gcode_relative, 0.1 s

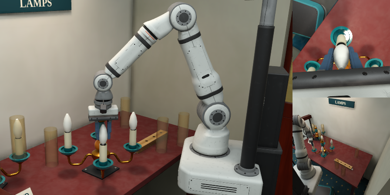R 476 127 229, -1 0 -100, 92 39 -1, 32. Camera 92 1384 809, 16 -94 -30, -98 -18 4

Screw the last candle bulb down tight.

G91 G1 X-0.1 Y0.4 Z-0.3 A-0.1 B0.0 C-12.1 S28.8
